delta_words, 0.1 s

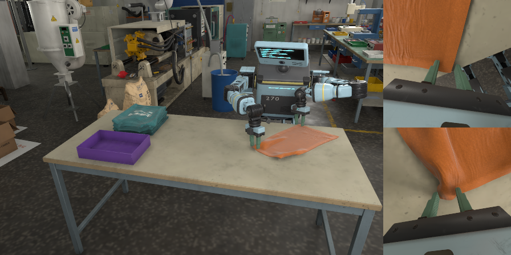R 341 769 1366, 6 99 -9, 49 -11 -86, 40. L 696 771 1651, 5 99 -9, -53 10 84, 37. Base. Camera 788, -1 43 90, 100 3 0

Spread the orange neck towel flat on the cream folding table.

R down 2 L down 2
